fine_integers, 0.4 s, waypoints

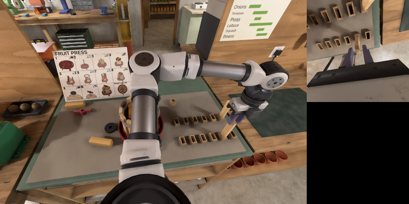R 516 -388 1030, 0 0 -100, 0 -100 0, 28. Base. Camera 250 -11 1468, 69 -10 -72, -14 -99 0
51550,-38767,102983,-31404,-44,16,2785,0,0,0

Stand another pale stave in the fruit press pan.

51567,-38698,102486,-31459,-36,6,0,9,-3,-1
